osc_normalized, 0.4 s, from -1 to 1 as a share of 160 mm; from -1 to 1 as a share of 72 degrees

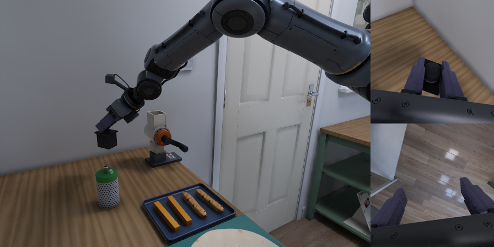R 319 38 322, -3 16 -99, 83 -55 -11, 94. L 334 877 181, 29 70 -65, 92 -38 0, 28. Base. Camera -435 717 420, 95 -12 -30, -12 -99 1

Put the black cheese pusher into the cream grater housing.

[0.000, 0.000, 0.000, 0.000, 0.000, 0.000, -1.00, 0.213, -0.392, 0.427, 0.004, 0.000, -0.181, 0.99, 0.000, 0.000, 0.000]
